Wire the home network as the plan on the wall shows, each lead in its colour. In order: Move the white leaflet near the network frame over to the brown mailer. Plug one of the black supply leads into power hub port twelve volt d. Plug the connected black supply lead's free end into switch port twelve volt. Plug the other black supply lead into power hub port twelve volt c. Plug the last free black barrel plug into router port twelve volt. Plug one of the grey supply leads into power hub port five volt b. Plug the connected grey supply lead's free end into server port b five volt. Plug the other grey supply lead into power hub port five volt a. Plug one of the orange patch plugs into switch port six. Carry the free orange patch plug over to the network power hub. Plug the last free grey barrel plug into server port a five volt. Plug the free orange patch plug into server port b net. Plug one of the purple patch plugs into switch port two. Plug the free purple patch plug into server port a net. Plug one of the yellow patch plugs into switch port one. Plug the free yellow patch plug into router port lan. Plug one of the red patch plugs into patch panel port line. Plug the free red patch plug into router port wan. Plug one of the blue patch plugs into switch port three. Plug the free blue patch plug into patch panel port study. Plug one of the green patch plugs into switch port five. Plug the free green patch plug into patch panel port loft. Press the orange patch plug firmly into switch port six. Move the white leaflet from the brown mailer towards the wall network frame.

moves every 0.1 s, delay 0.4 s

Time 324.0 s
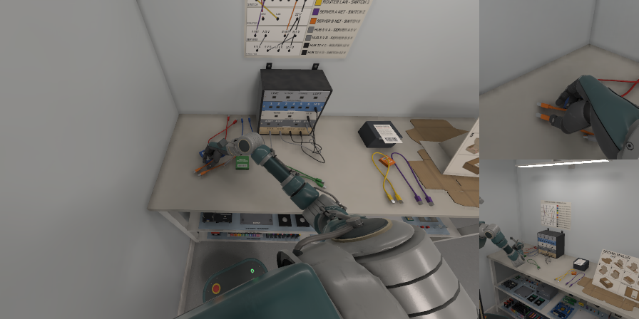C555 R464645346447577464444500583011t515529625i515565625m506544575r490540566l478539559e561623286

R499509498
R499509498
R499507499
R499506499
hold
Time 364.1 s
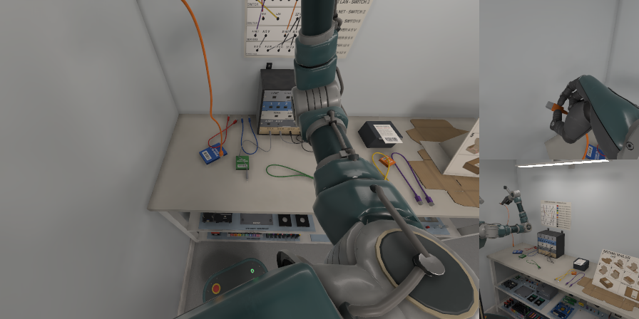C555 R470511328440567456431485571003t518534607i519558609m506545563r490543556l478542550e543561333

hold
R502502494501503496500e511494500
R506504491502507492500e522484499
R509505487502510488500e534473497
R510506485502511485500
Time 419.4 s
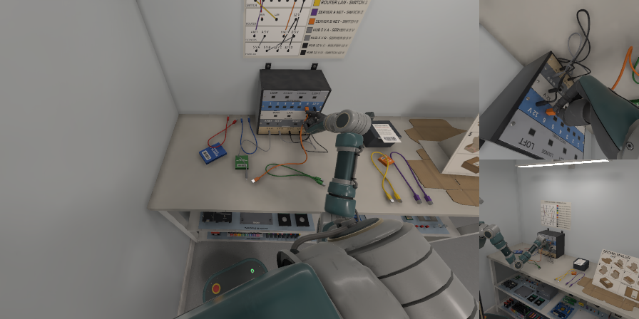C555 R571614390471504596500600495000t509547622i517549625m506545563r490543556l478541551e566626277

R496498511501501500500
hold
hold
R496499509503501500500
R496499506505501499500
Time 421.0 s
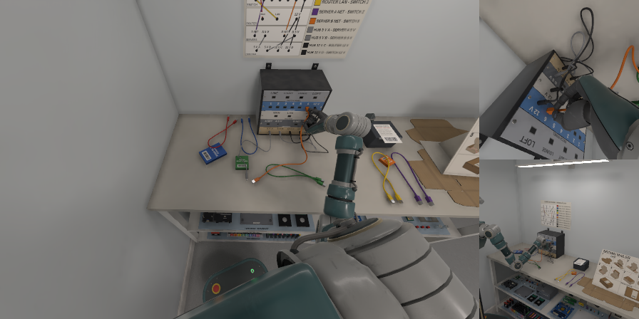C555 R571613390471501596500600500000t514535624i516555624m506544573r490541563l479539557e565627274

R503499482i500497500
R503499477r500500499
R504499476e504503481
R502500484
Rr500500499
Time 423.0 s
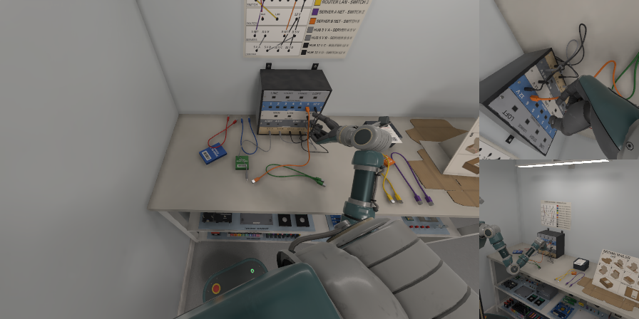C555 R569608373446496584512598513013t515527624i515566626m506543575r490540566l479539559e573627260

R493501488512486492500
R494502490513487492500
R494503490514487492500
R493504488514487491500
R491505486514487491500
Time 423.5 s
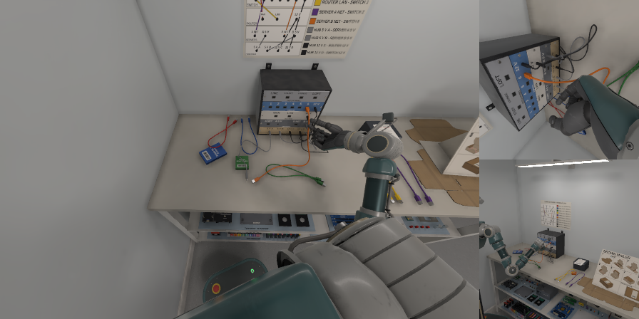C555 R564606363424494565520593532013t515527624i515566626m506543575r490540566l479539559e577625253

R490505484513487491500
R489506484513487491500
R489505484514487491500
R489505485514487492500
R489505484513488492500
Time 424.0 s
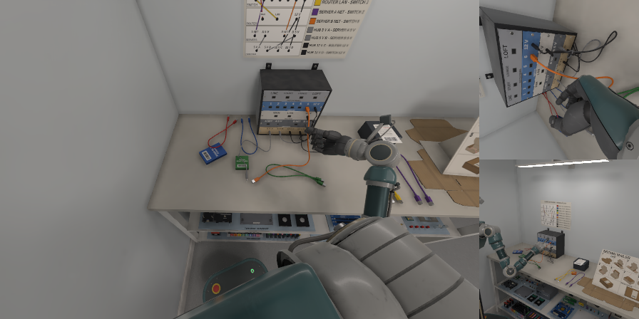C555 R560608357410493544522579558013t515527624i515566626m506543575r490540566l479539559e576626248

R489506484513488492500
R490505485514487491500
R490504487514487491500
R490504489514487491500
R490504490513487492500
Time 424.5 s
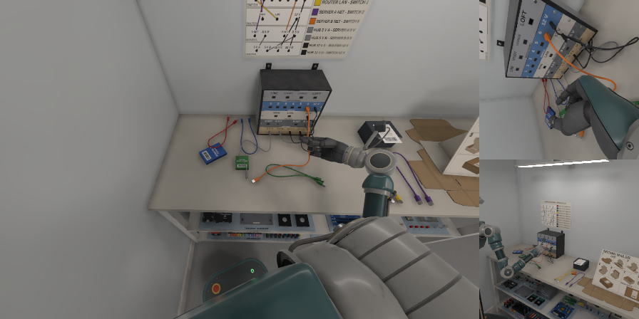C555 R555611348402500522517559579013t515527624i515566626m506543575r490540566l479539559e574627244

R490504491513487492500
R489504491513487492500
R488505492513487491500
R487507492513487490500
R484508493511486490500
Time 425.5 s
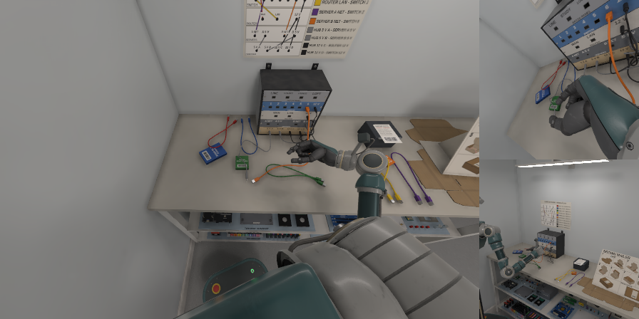C555 R544618337406529482486516598013t515527624i515566626m506543575r490540566l479539559e574627245

R479513504509486488500
R480512505510487488500
R481511505510487488500
R482510504509486488500
R484510503508487489500
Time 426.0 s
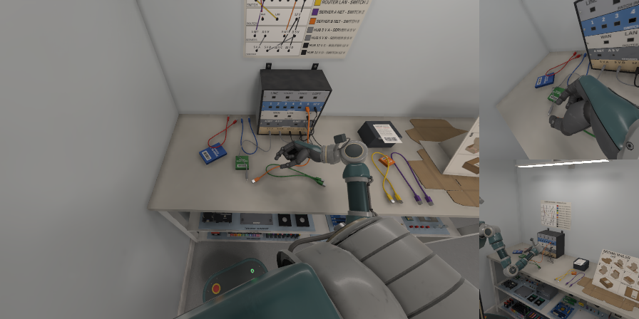C555 R535625336421551467464505593013t515527624i515566626m506543575r490540566l479539559e577625252

R486511502508489490500e499499514
R489517501506492494500
R491524500
R495526500
R498521499
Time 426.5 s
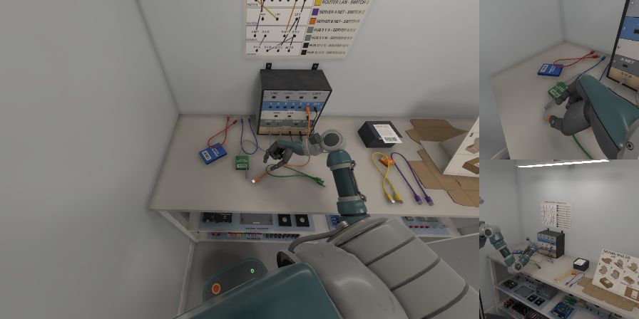C555 R526632338443571460443501582013t515527624i515566626m506543575r490540566l479539559e579623262

R500513499
R500505498500500499500
hold
R499499499
hold
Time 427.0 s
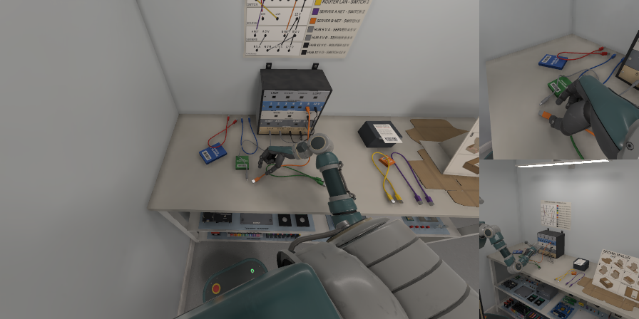C555 R523643339449576460437500578013t515527624i515566626m506543575r490540566l479539559e576625262

hold
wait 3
R495504496500502501500i500501500
R491509492500504501500
R487513489499506501500
R488514489499506501500
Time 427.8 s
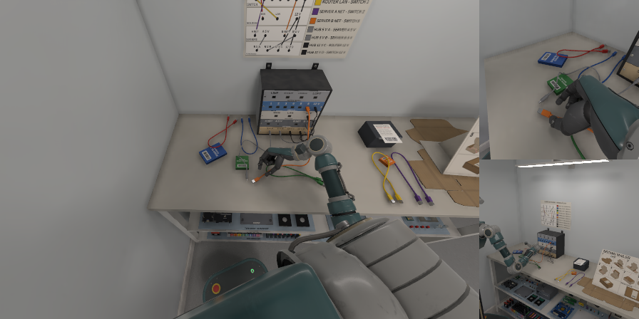C555 R523644339450577460437500578013t515527624i515566626m506543575r490540566l479539559e576625262

R491513493
R495511496
R498509498
R499508499
R500506499
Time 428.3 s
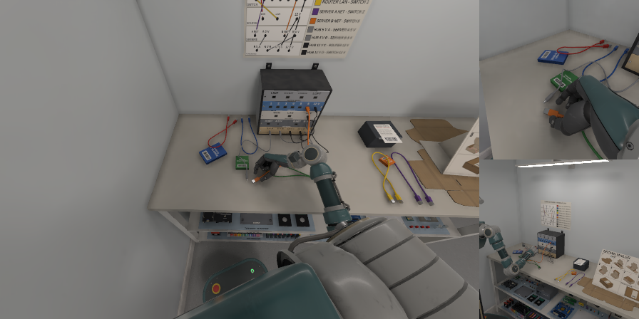C555 R518650336445575463443500583014t515527624i515567626m506543575r490540566l479539559e573627256

R499505499
hold
R499505498t498500500
Ri498501500
Rt497500500
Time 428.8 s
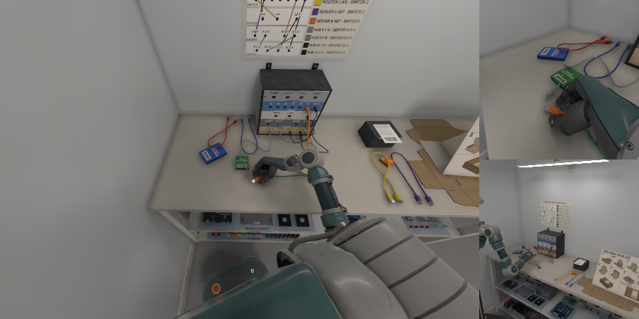C555 R518653336445575463444500583014t516527624i516567626m506543575r490540566l479539559e572628255

hold
R499504498t496500500
R499502499t497502500i499498500
Rt499504500i500496500
Ri500495500
Rt499505500i500494500
Rt499504500i500494500
R500503497t499504500i500493499
Rt499505500i501492499
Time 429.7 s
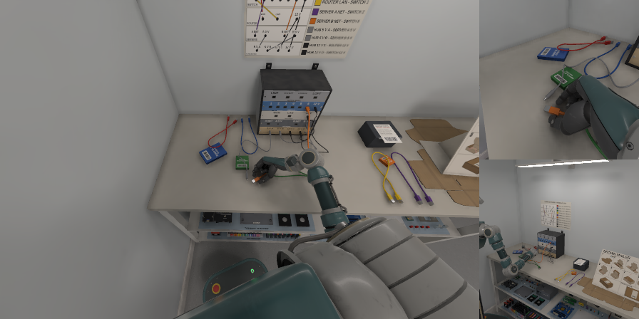C555 R518653336445575463444499583012t516527624i515566626m506543574r490540566l479539559e572628255

Rt499505500i501493500
Rt499504498i501494498
Rt500513495i502485494m500500497r500500497l500500498
Rt501523491i504477489
Rt501525490i504476489m500500497r500500497l500500497
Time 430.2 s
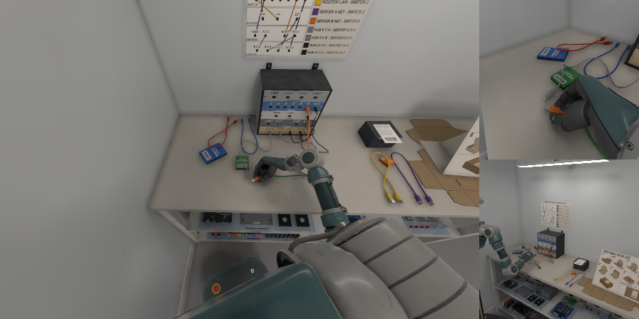C555 R518653336445575463444499583004t516533625i516560626m506543574r490540566l479539559e572628255

R499501498t501526489m500500497r500500497
R499496498t501525490m500500497r500500497l501501498
R499490499m500500497r500500497l501501498
R500485500t502521492i502479491m500500497r500500497l500501498
R501483500t502514495i501485494m500500497l500500498
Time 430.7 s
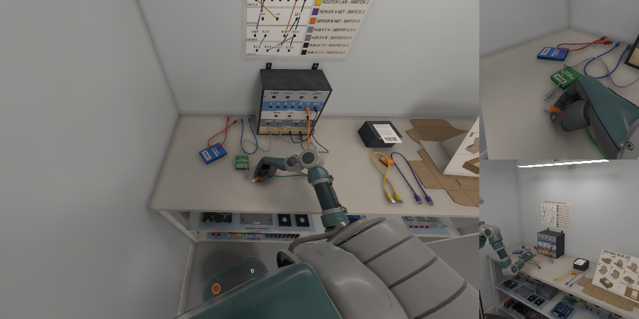C555 R518653336445575463444499583001t517534624i516557625m506544572r490540564l479539557e572628254

R501485500t502511497i499488496m500500497r500501497l500500498
R501488500m500500497l500501498
hold
R500497499m500501498r500501499l500501499
hold
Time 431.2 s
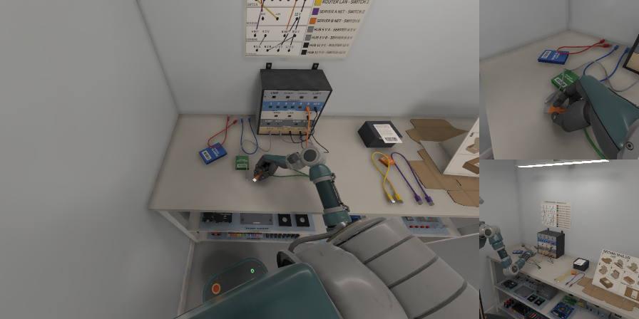C555 R518648335445575463444500583001t514535624i518557626m506544567r490540559l479540553e573627255

hold
R500499499500502500500t502513496r499501499
R502493500501508497500t503516495i503485494e497501492
R504486501502514494500i503484494r499502499
R506480502502517492500
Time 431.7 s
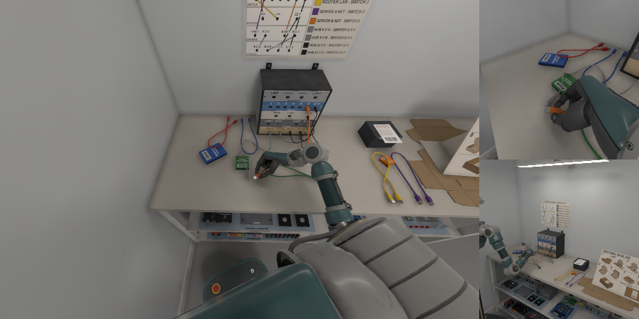C555 R518645336445575463444500583002t514534624i516557626m506545563r490541557l478542551e574627256

R508478503501518492500t502517495r500501500
R510477506500518492500t503518494i503483493
R512479507500518492500t503521492i503480491
R513482509499518493500t504524490i503476489
R512486509498519494500t504523491i502478490
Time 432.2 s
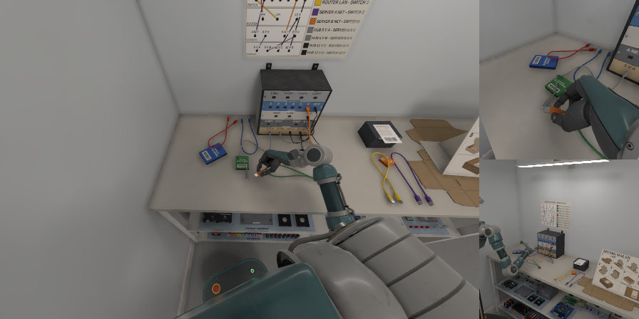C555 R520641337445579473458502591002t514534624i517557626m506545563r490543556l478542551e574627252

R511491509498519498500t504516495i501485494r500500499
R509495507498519501500
R508497505499519503500e483509494
R508497505499520503500e481509494
R509498507499520503500
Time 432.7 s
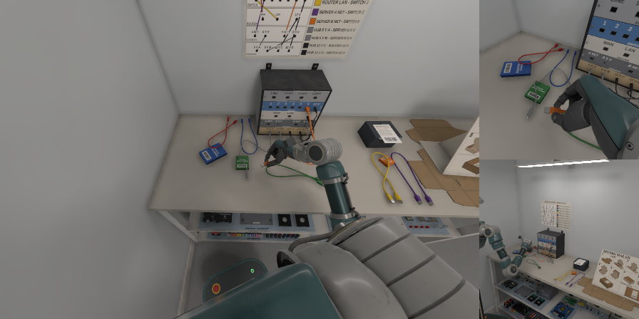C555 R526632342450586489490507599001t513535624i516557626m506545563r490543556l478542551e574627252

R511499509499519503500
R512500510499519504500
R511499510499520504500
R511498509500520503500
R511498509500519503500
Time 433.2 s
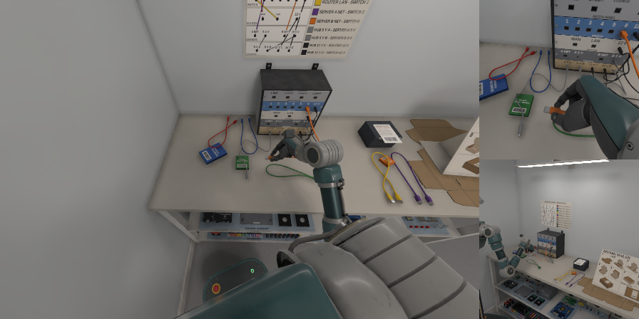C555 R531630346445583505524510597002t514534624i516557626m506545563r490543555l478542551e566631251

R511499509500519503500e494502503
R510499509500520503500e500500503
R510499508501520503500e505499503
R508499507501519504500e499500504
R506499505500516503500e495501505
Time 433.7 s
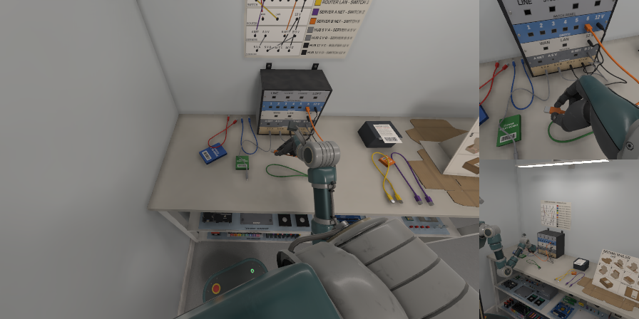C555 R538629353445580523554513583002t514534624i516557626m506545563r490543555l478542551e557634251

R504499504500513503500e498500505
R504499504500511502500e505498505
R505500504500511502500e502499506
R509499508500515501500
R512500512500518499500
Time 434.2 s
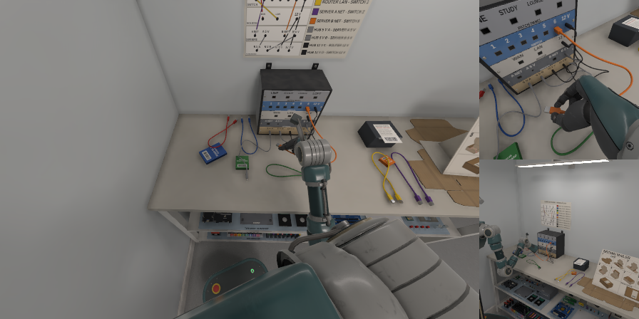C555 R543629358450576541578518561002t514534624i516557626m506545563r490543555l478542551e556634253

R513499513500516498500
R511500510500513497500
R510500509500511497500
R509500508500510497500e502497513
R510500508500510497500e505497513
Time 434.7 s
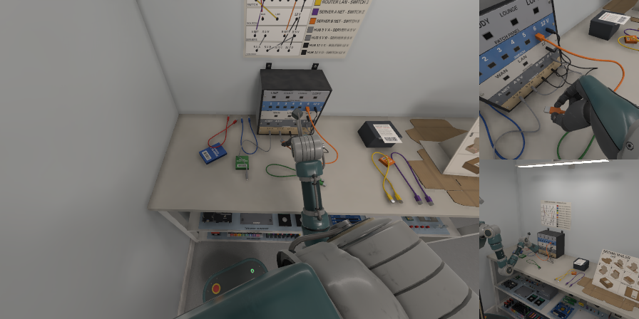C555 R547629362460575552590520540002t514534624i516557626m506545563r490543555l478542551e553634258

R510501508499511497500e500497514
R508500508499511498500
R507500507499511497500
R507501507499510497500
R506501506498510497500
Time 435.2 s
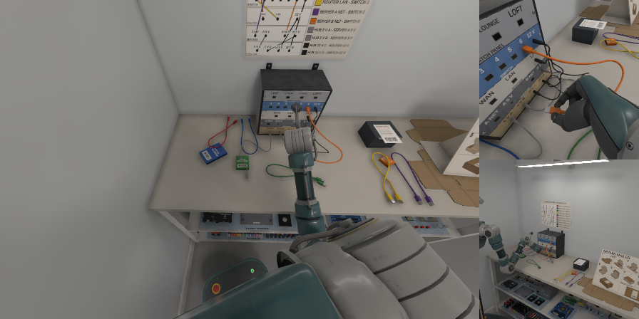C555 R554629368475577559597515521002t514534624i516557626m506545563r490543555l478542551e552633264

R505500506498510497500
R505501507498510497500
R509503512498509498500
R512505517498507500500
R513508521498505501500
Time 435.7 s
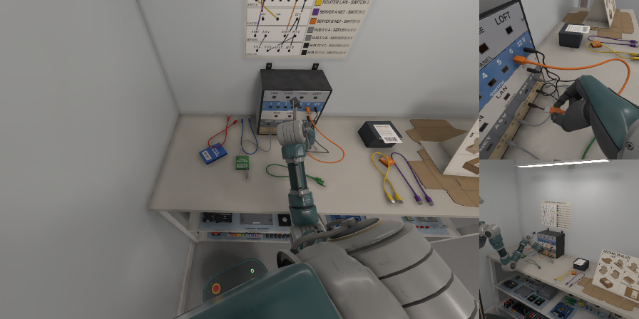C555 R558630372490579560599511502002t514534624i516557626m506545563r490543555l478542551e548632272

R510509521e504492519
R508508518499501501500
R506505512i503484494
R502502506
R500500501
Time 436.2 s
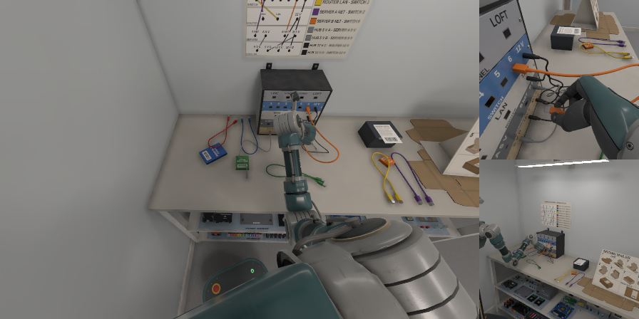C555 R564633380500582557599509488002t514534624i516557626m506545563r490543555l478542551e545629281

hold
hold
hold
hold
hold
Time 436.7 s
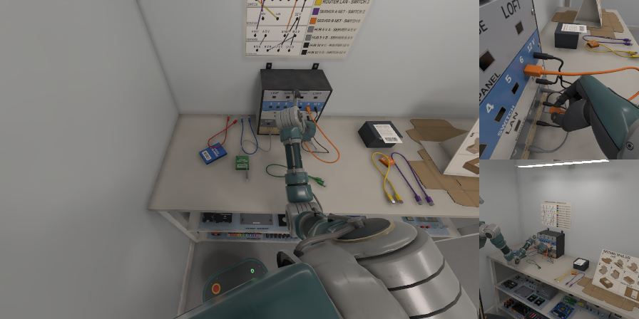C555 R566636386499582557599510487002t514534624i517557626m506545563r490543555l478542551e546627285

hold
hold
hold
hold
hold
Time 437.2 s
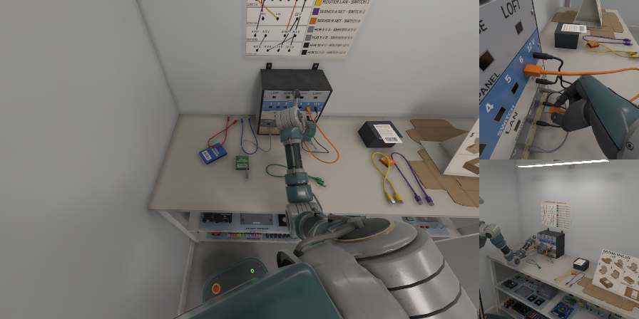C555 R566636386500582557599510487002t514534624i517557626m506545563r490543555l478542551e546627285

R499499501505500500500
R498499504510499501500
R497500505513498501500
R497500504513498501500
R498500502508499500500
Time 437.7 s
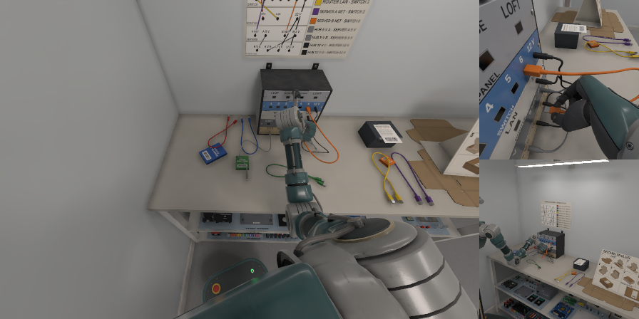C555 R566636386500582557599510487002t514534624i517557626m506545563r490543555l478542551e546627285

R499498500504499500500
hold
R500499499500500500500
hold
hold
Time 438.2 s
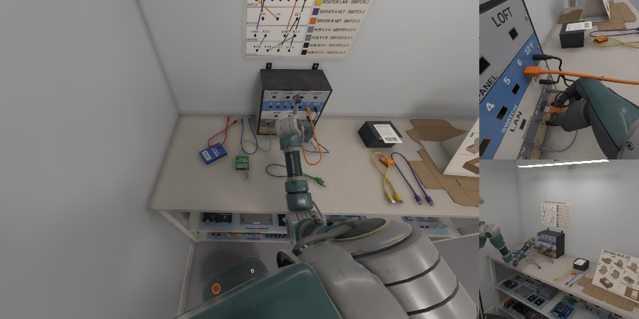C555 R565635389497571570599513491002t514534624i517557626m506545563r490543555l478542551e546630280

hold
hold
R500499499501501501500
R500500501
R499500502501501501500
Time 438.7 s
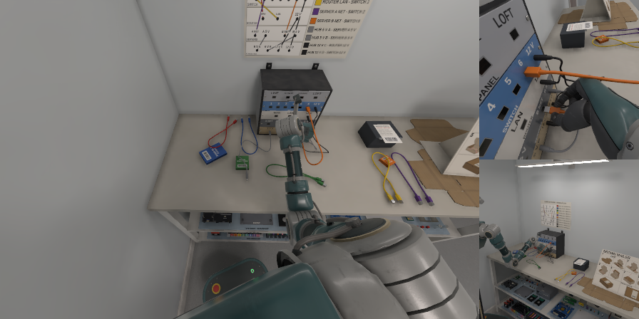C555 R565635389497571571599513491002t514534624i517557626m506545563r490543555l478542551e546630280

R499499502
R499499502500502500500
R499499503500503500500
hold
R499498501
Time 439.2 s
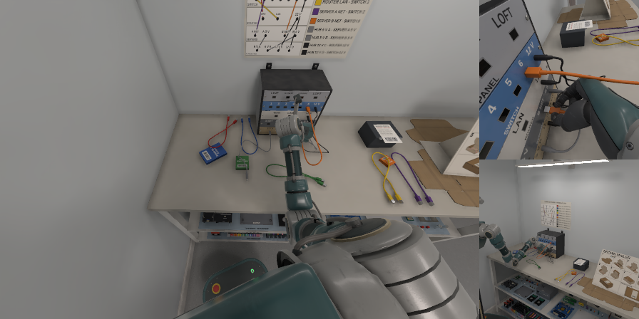C555 R565635390497570571598514490002t514534624i517557626m506545563r490543555l478542551e546630280

Rt504520493i503480492
Rt505523491i504477490
Rt505526490i504474488
Rt506527489i505473487
Rt507529488i506471486
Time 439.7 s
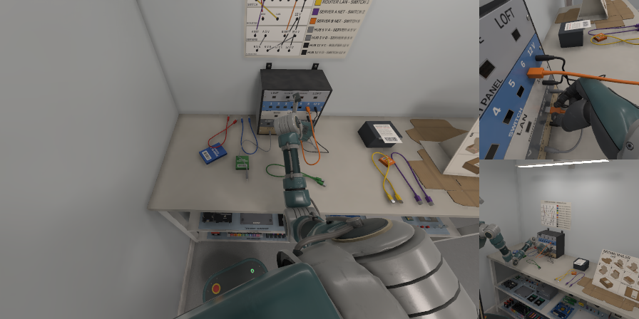C555 R565635391499570571598514487002t513535624i517557626m506545563r490543555l478542551e544629282

R499499500500501500500t508533484i507467482
R498500501500503500500
R498500503500503500500
R498499503
R499499504501501500500
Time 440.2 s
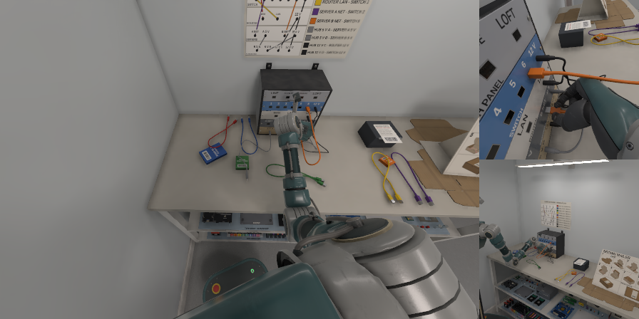C555 R565635391499570571598514487001t512535624i516557626m506545563r490543555l478542551e544629282

hold
R498500504500501500500
hold
hold
hold
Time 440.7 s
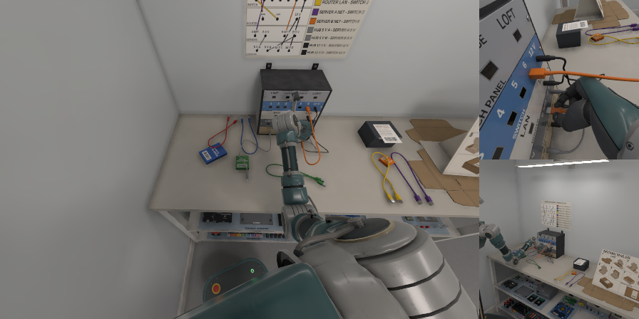C555 R565635392502570571598514483000t511536624i516557626m506545563r490543555l478542551e543628284

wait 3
Rt511532485
R498500501t508523491i504476489
R498500500t502507498i501493498
R498500499502499500500t499499500i499500500
R499501498507498497500t499498500i499501500
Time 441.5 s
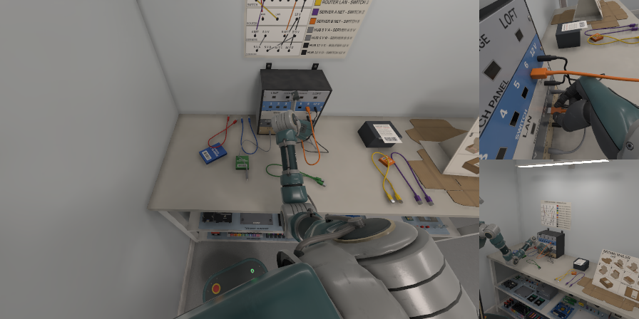C555 R565635393503570571597514482000t511536624i516557626m506545563r490543555l478542551e542628285

R499503497513497495500t500498500i500501499
R499503496516496493500e512509473
R500502495517495493500
R500502496517495493500
R500502496516496493500
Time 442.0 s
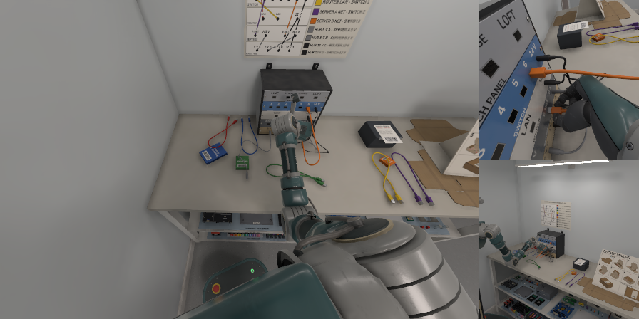C555 R565635392503566575598513485004t510534624i516560626m506545563r490543555l478542551e543629283

R500502497516496493500
R500502498515496494500t501496500i499504500m500500502r500499502l500499501
R499501498510497497500t503496500i499503500r500499504
R499500498504499499500m500499507r500497506l501498505
Rt503499501m500499504r500498508l501499504
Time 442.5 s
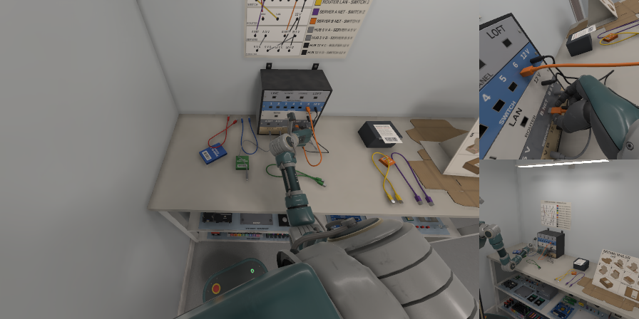C555 R565636391504542591600504494005t510533624i516561625m506545563r490543555l478542551e548633270

R500499498m500498505r500499505
R500499492m500499504l500500502
R500499487t501504500i500496500m500501505r500500502l500499504
R499499489t501506500i501495500
Rt501506500i501494500
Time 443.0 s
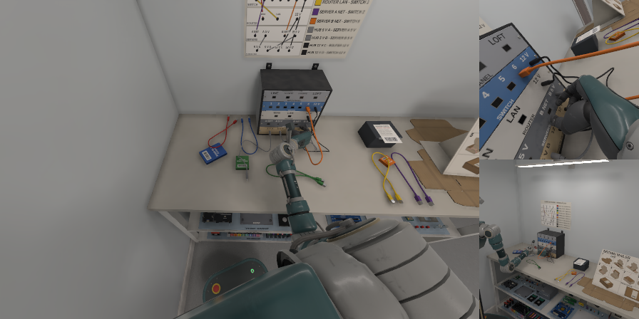C555 R565636391502531595600500498010t514529624i515564625m506543568r490540563l479540555e549634265

Rt500505500i501494500m500500501
Rt500505500i500495500
Rt500505500i501494500
R500499499t500505500i501494500
R500499502t500506500i501494499
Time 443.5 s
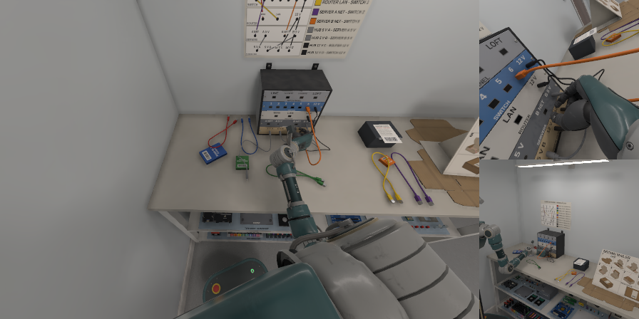C555 R565636388502531595600500498001t515535625i516558626m506544574r490540566l478539559e549634262

R500499504t500506499i501494498
R500498504t500507499
R500498503500501500500t501514494i502487495m500500499r500500499l501500499
R499498503t503529485i505472485m500500497r500500497l501501498
R498499502500501500500t507542473i509459472m500500497l501500497
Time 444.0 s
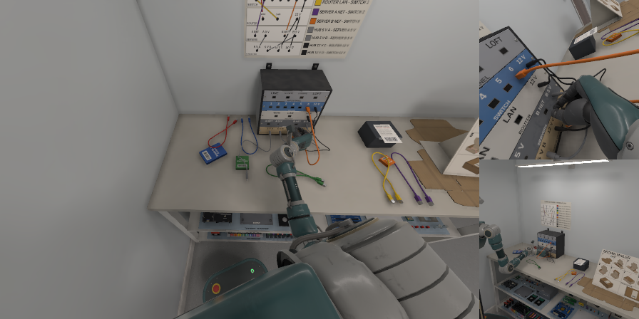C555 R565636389502531595600500498000t515541626i517553626m506543574r490540566l478539559e549634263

R498501502500501500500t508543471i510456469m500500497r500500497l501500497
R499501501t509542472i510457469m500500497r500500497l500500498
R500501501500501500500m500500497r500500497l500500498
R501500501500502500500t512538475m500500497r500500497l500500498
R500498502t512528481i505479483m500500497r500501497l500501498
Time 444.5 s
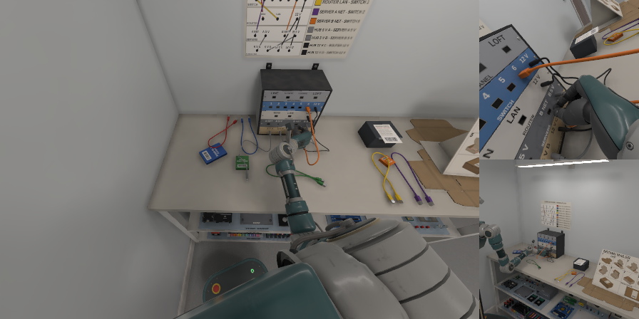C555 R565636391503531595600500496000t511546623i517551625m507543571r490540563l479539557e548634265

R499496502t512527482i505481484m500500497r500501497l500501498
R499497501500501500500m500500497l500501498e503499504
R499499500t512526483r500501498
R499500500m500499498l500501499
R500501500r499501499l500501499
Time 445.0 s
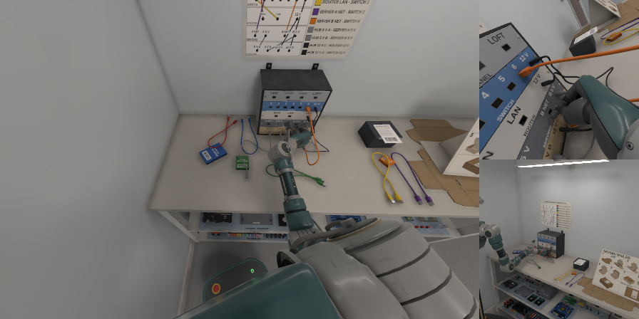C555 R565636392506531595600500494000t509557617i520532617m506547567r490540559l479540553e547634267

R500500497500498499500r499502499
R500499494500497499500i505480483
R500498492500497500500
R500498493501498500500t511523485i504482485m500499499
R500499495t509509495i501497497m500498500r500499502l500499501
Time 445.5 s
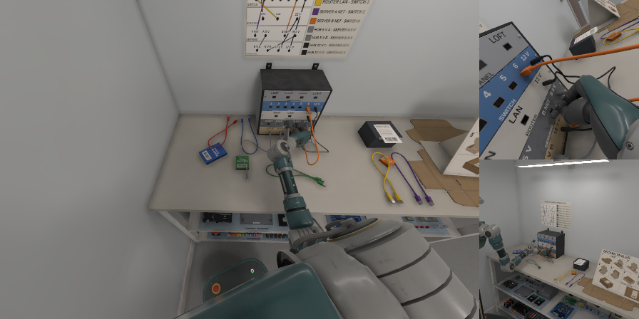C555 R565636393506531595600500493000t509559616i520532617m506548567r490542556l478541551e547633268

R500500497500499500500t506485505i496520508m500496504r500498506l501498505
Rt506469509i495532511m500495506r501497507l501497506
Rt505470508i495531510m500497506r500499507l501499506
Ri496527508m500498504
Ri497520505r500500502l500500502
